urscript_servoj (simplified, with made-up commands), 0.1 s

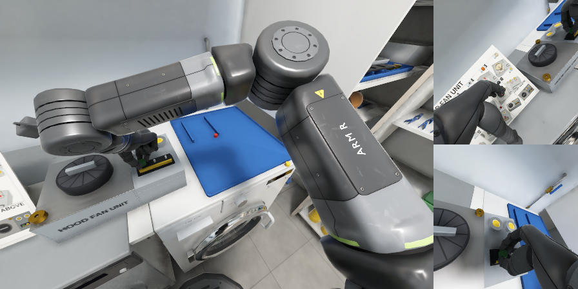R joints 127 1 -102 97 84 -91 114, 461 67 129, 0 0 -100, 93 -37 0, 10, tips 15 34 124, 24 58 126, 6 60 125, -10 40 59, -21 39 54. L joints 126 100 -76 124 97 -92 20, 331 422 204, 0 0 -100, -100 9 0, 96, tips 15 12 123, 21 -106 124, 4 -106 125, -13 -107 122, -28 -104 102. Torso joints 203. Base. Head -20 35. Camera 142 -27 444, 69 -28 -67, -34 -94 5
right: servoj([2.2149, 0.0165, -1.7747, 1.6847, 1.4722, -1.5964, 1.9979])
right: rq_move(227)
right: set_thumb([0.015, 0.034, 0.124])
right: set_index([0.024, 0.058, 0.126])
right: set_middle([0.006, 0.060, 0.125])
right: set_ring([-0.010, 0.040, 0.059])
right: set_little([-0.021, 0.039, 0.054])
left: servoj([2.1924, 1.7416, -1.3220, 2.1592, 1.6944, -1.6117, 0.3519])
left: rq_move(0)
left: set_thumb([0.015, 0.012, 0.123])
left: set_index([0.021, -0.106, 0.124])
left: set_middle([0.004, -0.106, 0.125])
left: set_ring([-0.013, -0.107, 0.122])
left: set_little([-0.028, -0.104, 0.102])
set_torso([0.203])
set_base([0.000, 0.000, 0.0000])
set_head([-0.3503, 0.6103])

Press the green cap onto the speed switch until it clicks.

right: servoj([2.2152, 0.0160, -1.7741, 1.6823, 1.4728, -1.5973, 1.9959])
right: rq_move(255)
right: set_thumb([0.017, 0.052, 0.118])
right: set_index([0.022, 0.049, 0.122])
right: set_middle([0.006, 0.052, 0.121])
right: set_ring([-0.010, 0.041, 0.057])
right: set_little([-0.021, 0.040, 0.052])
set_base([0.000, 0.000, -0.0003])
